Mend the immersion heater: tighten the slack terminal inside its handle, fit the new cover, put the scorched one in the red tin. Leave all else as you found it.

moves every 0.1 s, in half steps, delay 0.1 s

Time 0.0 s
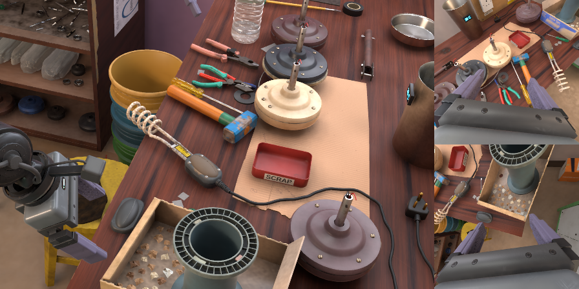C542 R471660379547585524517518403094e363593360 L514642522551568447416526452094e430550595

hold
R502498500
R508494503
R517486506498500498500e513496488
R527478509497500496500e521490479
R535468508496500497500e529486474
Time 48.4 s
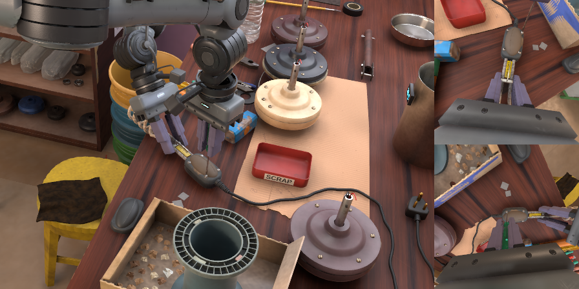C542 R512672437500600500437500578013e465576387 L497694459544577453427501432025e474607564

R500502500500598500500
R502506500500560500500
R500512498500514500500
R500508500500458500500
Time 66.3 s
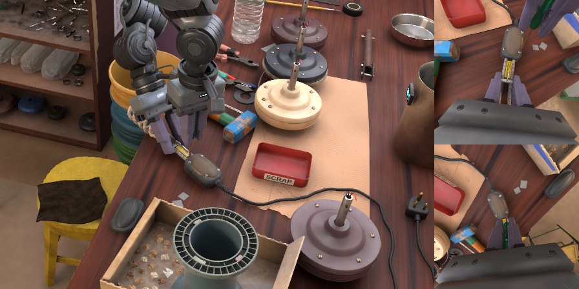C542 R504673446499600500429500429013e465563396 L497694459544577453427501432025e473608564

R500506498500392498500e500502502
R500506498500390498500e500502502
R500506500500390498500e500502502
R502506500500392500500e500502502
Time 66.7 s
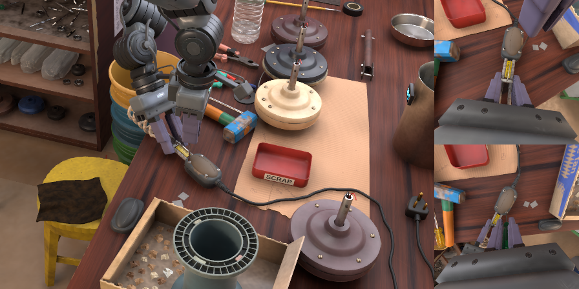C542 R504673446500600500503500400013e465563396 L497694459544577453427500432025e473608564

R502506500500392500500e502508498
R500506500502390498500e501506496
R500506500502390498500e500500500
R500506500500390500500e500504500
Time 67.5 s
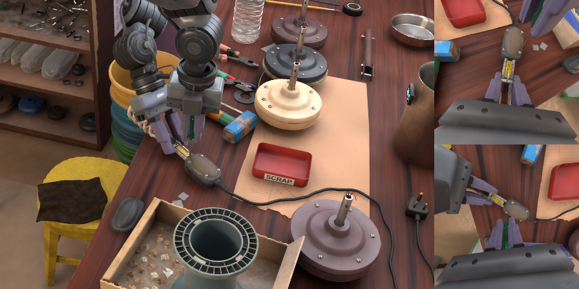C542 R504673445500600500600500509013e465563396 L497694459544577453427500432025e473607564

R500506500500436500500e499494504
hold
hold
hold
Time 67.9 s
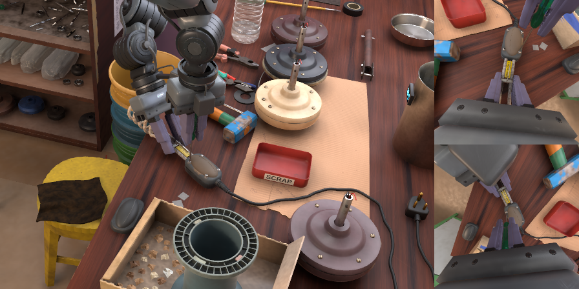C542 R504673446499600500589501545013e465562397 L497694459544577453427501432025e473608564

R498500500
R498494500500504498500
R500494500500542498500
R500496500500584500500
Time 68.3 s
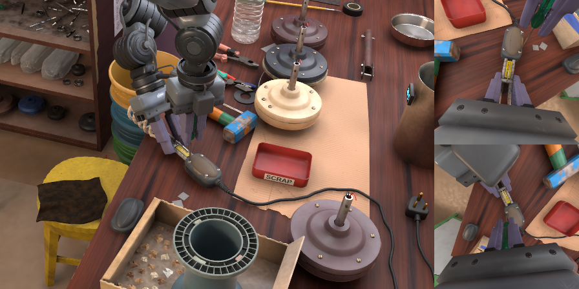C542 R504672446500600500590500544013e464561396 L497694459544577453427500432025e473608564

R500500500500604502500
R502500500500606500500
R500500500500606500500
R500500500500606500500
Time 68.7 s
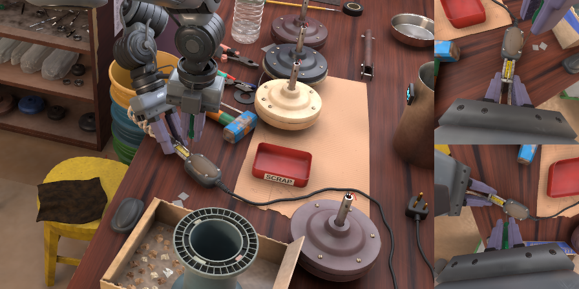C542 R504672446500600500593500463013e465570392 L497694459544577453427500432025e473608564

R500500500500604500500
R500500500500604500500e501522490
R500500500500606500500e499510496
R500500500498606500500e502500502
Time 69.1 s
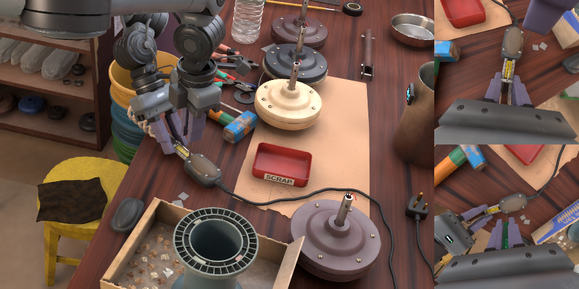C542 R504672446500600500537500407013e465575389 L497694459544577453427500432025e473607564

R500500502498606500500e500502502 Le500500500
R500500502500606500500e502500498
R500500500500606500500e502498498
R500500500500606500500e502498498
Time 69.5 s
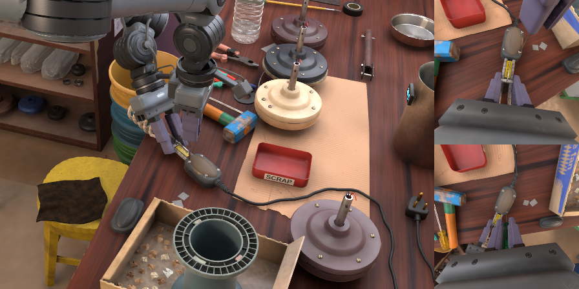C542 R504672446500600500458500409013e465575390 L497694459544577453427500432025e473608564

R500500500500606500500e500498500 Le500498502
R502500500500606500500e502502498
R502500500500606500500e500500500
R500500500500606500500e502502498
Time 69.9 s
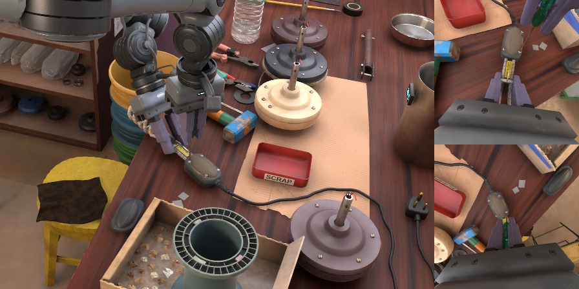C542 R504672446500600500409500459013e465575390 L497694459544577453427500432025e473607564

R500500500500606500500e500500500 Le502498498
R500500500500606500500e500498502 Le502498500
R500500500500606500500e500502502 Le500500502
R502498500500606500500e500498502 Le500500500
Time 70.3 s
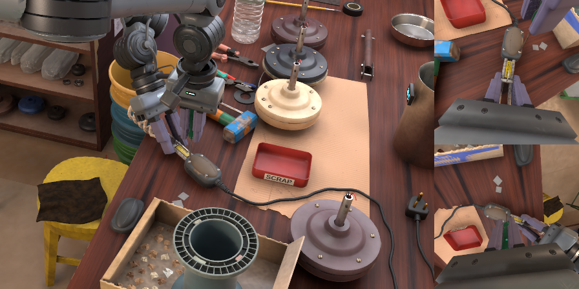C542 R504672446500600500412500548013e465575390 L497694459544577453427500432025e474607564

R502500500500606500500e502500500
R500502500500598500500e500500500 Le500500500
R500508500500560500500
R500510500500514500500
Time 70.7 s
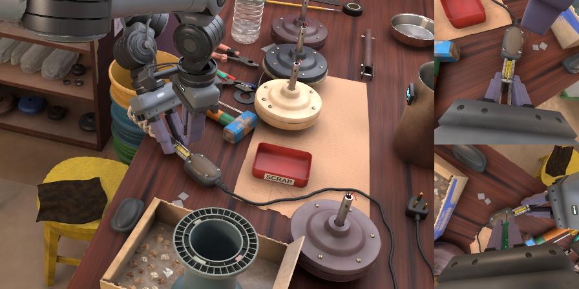C542 R504672446500600500468500595013e465575390 L497694459544577453427501432025e474607564

R500508500500458500500
R500506500500414500500e501476506
R498506500500396500500
R498506500500392500500
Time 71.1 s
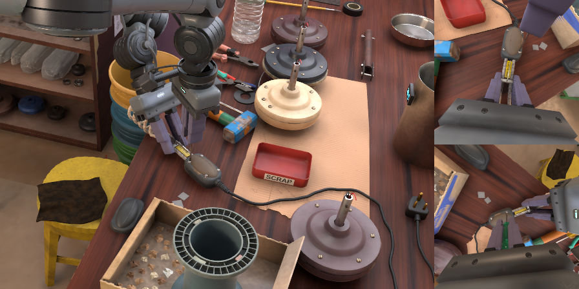C542 R504673446500600500442500581013e465573391 L497694459544577453427501432025e474607564

R498506500500390500500
R498506498500390500500
R498506498500392500500
R498506498500392498500
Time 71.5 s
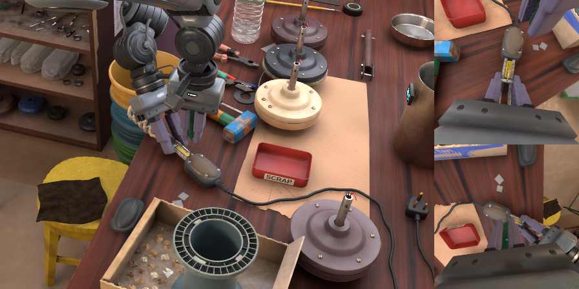C542 R504673446500600501401500514013e465567393 L497694459544577453427500432025e474608564

R498506498500390498500
R500506498498390498500e499492510
R500506498498390498500e501502504
R500506498500390500500e500500500
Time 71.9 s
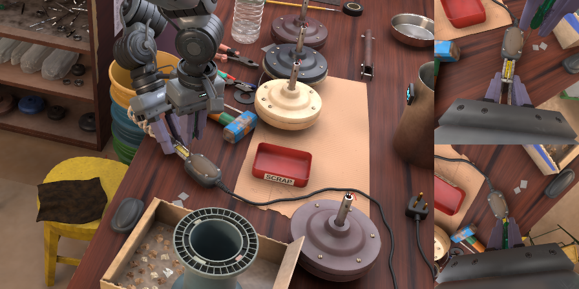C542 R504673446500600500429500429013e465562396 L497694459544577453427500432025e474607564

R500506498500392500500e500502500
R500506498500392498500e502508498
R500506498500390498500e500502502
R502506498500390498500e500500502
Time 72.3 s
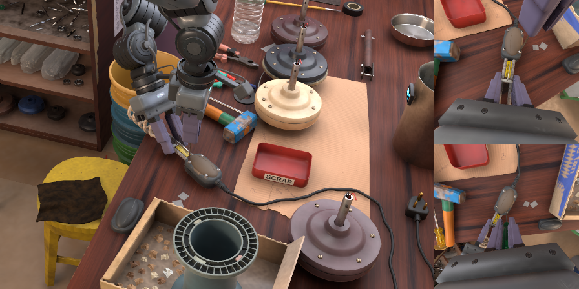C542 R504673446499600500493500400013e465563396 L497694459544577453427500432025e474607564

R502506500500392498500e500502500
R500506500500392500500e502508498
R500506500500390500500e500502502
R500506500502390500500e500500500
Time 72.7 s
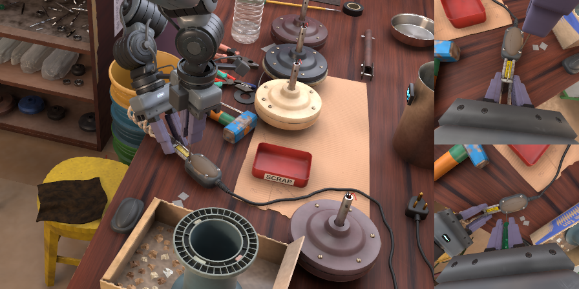C542 R504673446499600500575500433013e465562397 L497694459544577453427500432025e474607564

R500506500502390500500e500500498
R500506500500390498500e500502498
R500506500500392498500e501508496
R500506500500398500500e501506496
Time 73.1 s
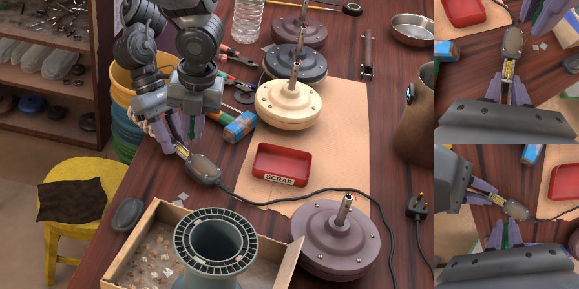C542 R504673446500600499600500509013e465562396 L497694459544577453427500432025e474607564

R500506500500436500500
R500506500500476500500
hold
hold
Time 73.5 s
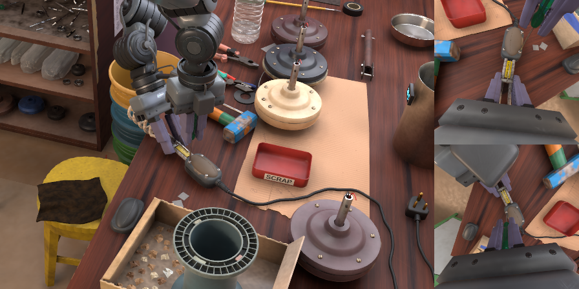C542 R504673446500600499589500545013e465562397 L497694459544577453427500432025e474607564

R498500500
R498494500500506500500
R500494500500544500500
R502496500500584500500
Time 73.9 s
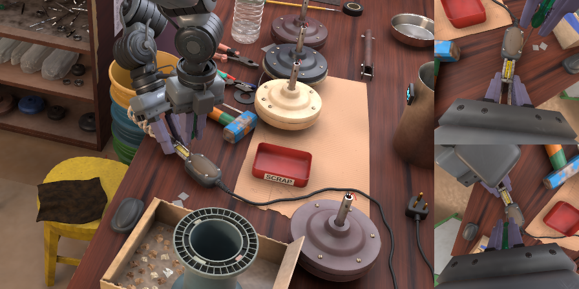C542 R504672446500600500592500539013e465563396 L497694459544577453427501432025e474607564

R500500500500602500500
R500500500500606500500
R498500500500606500500
R500500498500606500500
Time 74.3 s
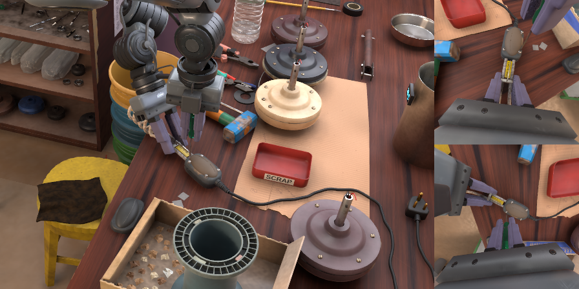C542 R504672446500600500596500473013e465568393 L497694459544577453427500432025e474607564

R500500500500606500500
R500500502500606500500e501522492
R500500500500606500500e500508498 Le500502500
R500500500498606500500e500500502 Le500500500
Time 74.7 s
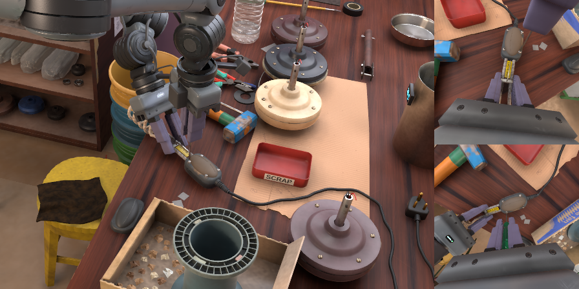C542 R504672446500600500537500407013e465575389 L497694459544577453427500432025e474607564

R500500502500606500500e500500500
R500500502500606500500e502498498
R500500500500606500500e498502500
R502500500500606500500e500498500
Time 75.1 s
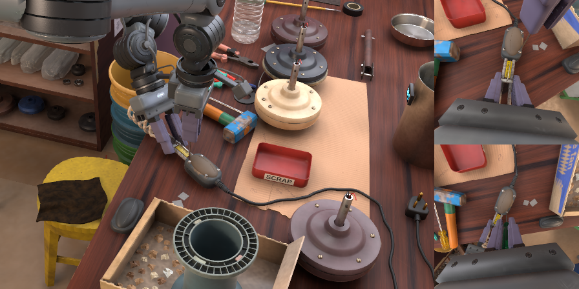C542 R504672446500600500457500410013e465575389 L497694459544577453427501432025e473607564

R502502500500606500500e502498500
R500498500500604500500e500502500 Le502496498
R500500500500606500500e498500500
R500502500500606500500e500500500
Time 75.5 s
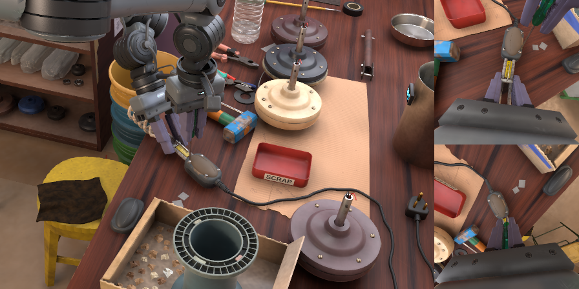C542 R504672446500600500405500469013e465575389 L497694459544577453427500432025e474607564

R500498502500606500500e502500500
R500498500500606502500e500500502 Le500498500
R502500500500606502500e500502502
R502500500500606500500e500500500
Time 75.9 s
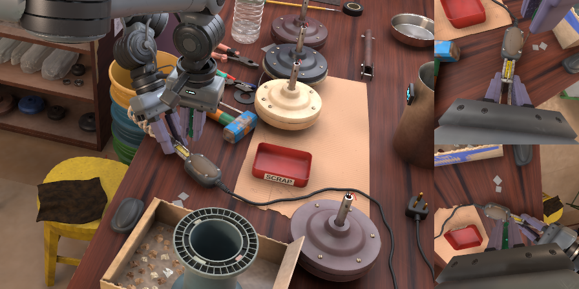C542 R504672446500600500412500548013e465575390 L497694459544577453427500432025e474607564

R500500500500606500500e500502498
R500502498500598500500e498498500
R500506498500560500500
R500510500500512500500
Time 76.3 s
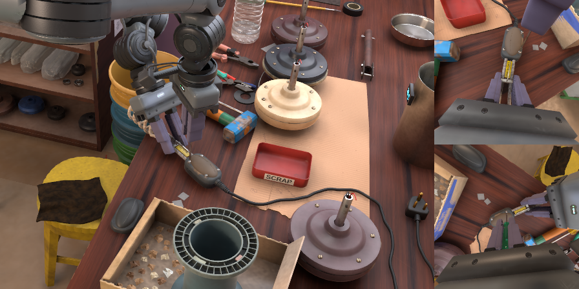C542 R504672446500600500468500595013e465575390 L497694459544577453427501432025e474607564

R500508500500458500500
R500506500500414500500e500476514
R498506500500396500500
R498506500500392498500
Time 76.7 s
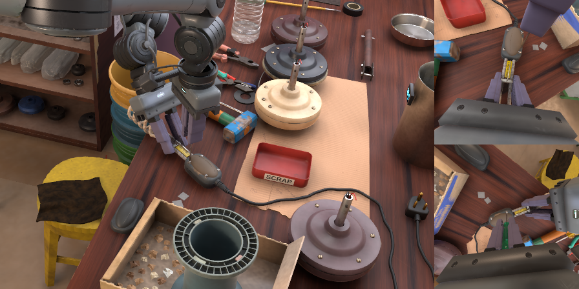C542 R504673446500600500434500575013e465571391 L497694459544577453427500432025e474607564

R498506500500392498500
R498506500500390500500
R500506500500390500500
R498506500500392498500
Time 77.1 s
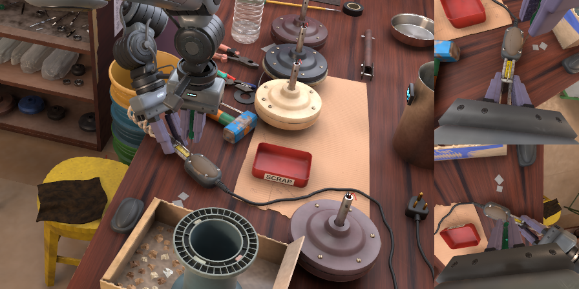C542 R504673446500600501401500514013e465567393 L497694459544577453427500432025e474607564

R498506500500392498500e498484514
R500506498500390500500e499494508
R500506498500390500500e501502504
R500506498500390498500e500502502
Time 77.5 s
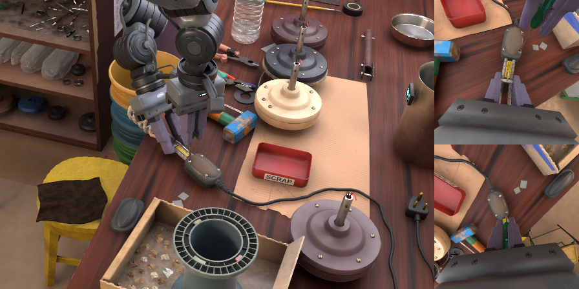C542 R504673446499600501422500437013e465563396 L497694459544577453427500432025e474607564

R500506498500392498500e500502502
R500506498500392498500e502508498
R500506498500392498500e500502502
R500506500500390500500e500502502
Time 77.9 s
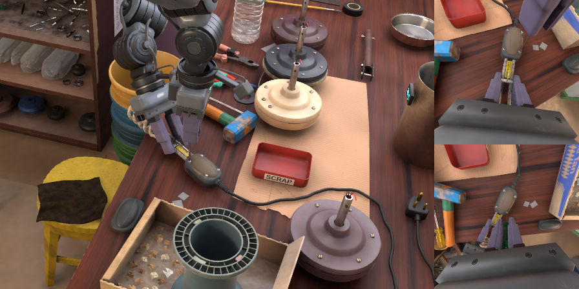C542 R504673446499600500492500400013e465563396 L497694459544577453427500432025e474607564

R500506500500390500500e500502502
R500506500500392498500e500500500
R500506500502392498500e500498500
R500506500502390500500e500500502
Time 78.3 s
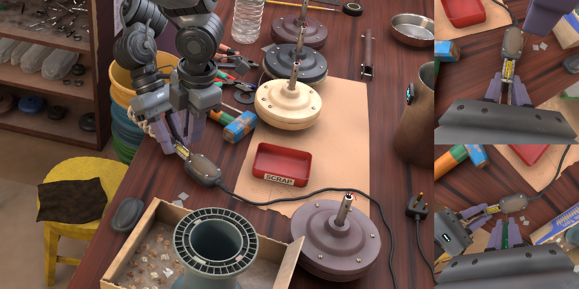C542 R504673446500600499568500426013e465562397 L497694459544577453427500432025e474607564

R500506500500390500500e502508498
R500506500500392500500e502510498
R500506500502390500500e500502500
R500506500502398500500e499494506
